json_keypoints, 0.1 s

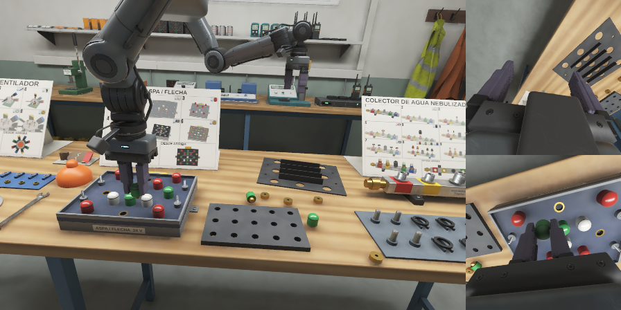R -148 -438 105, 0 0 -100, -92 40 0, 24. L 460 -50 271, 0 0 -100, 0 -100 0, 94. Base. Camera -104 -979 399, 30 88 -38, 95 -30 4
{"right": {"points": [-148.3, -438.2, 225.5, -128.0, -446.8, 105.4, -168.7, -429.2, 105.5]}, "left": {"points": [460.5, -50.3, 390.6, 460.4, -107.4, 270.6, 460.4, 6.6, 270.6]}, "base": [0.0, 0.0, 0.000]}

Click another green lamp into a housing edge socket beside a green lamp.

{"right": {"points": [-175.8, -434.0, 212.5, -165.8, -437.5, 92.4, -185.8, -430.0, 92.5]}, "left": {"points": [460.6, -50.5, 390.6, 460.6, -107.5, 270.6, 460.6, 6.5, 270.6]}, "base": [-0.2, 0.1, 0.000]}
